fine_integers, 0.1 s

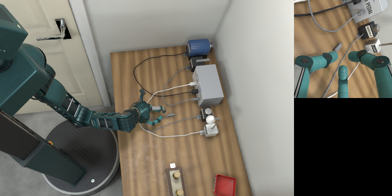R 355 -358 72, 62 -53 -58, -34 -85 41, 23, tips 0 -20 152, 17 10 152, -17 10 152. Base. Camera -37 -530 1255, 32 21 -92, 60 -80 3
35465,-35752,7211,23952,-2251,10058,2269,0,-1960,15235,1721,994,15196,-1685,973,15224,0,0,0

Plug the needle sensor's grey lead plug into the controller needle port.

36062,-36277,7083,24138,-2276,9903,2275,0,-1975,15238,1728,1009,15193,-1675,994,15237,-6,0,-3
